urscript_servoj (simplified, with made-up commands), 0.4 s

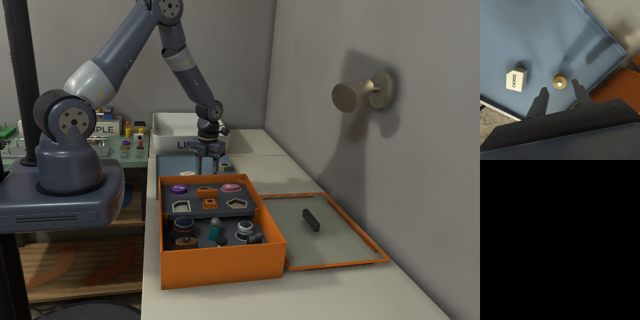R joints -30 49 95 0 36 -25, 432 212 56, -1 0 -100, 82 -57 0, 48. Torso joints 503. Base. Camera 269 -869 533, 23 90 -36, 97 -22 7
servoj([-0.5157, 0.8569, 1.6561, 0.0008, 0.6353, -0.4440])
rq_move(144)
set_torso([0.503])
set_base([0.000, 0.000, 0.0000])

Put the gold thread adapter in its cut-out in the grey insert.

servoj([-0.5177, 0.8849, 1.6514, 0.0036, 0.6098, -0.4447])
set_base([0.000, 0.000, -0.0003])
